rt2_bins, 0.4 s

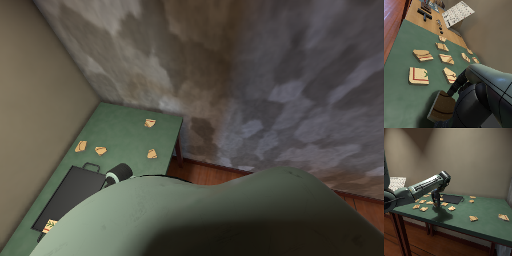R 343 171 59, 0 0 -100, -11 99 0, 40, tips 20 14 149, 19 94 150, 8 52 77, -13 50 69. Base. Camera 84 -43 883, 41 -33 -85, -62 -78 0

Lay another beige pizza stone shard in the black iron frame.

0 128 128 158 128 128 128 197 128 128 128 128 128 128 128 129 128 128 129 127 128 128 128
